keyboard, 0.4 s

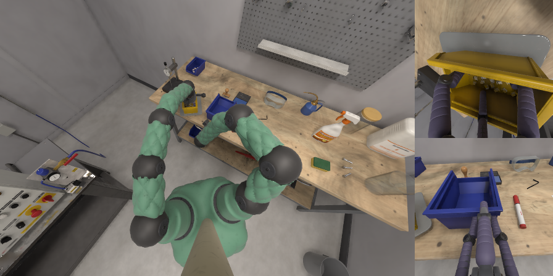R 82 779 536, 49 30 82, 82 -48 -32, 28. L -120 815 714, -2 94 34, 55 30 -78, 75. Camera 869, 0 89 45, 100 0 0

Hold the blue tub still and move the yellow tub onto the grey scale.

R> x11 L> z11
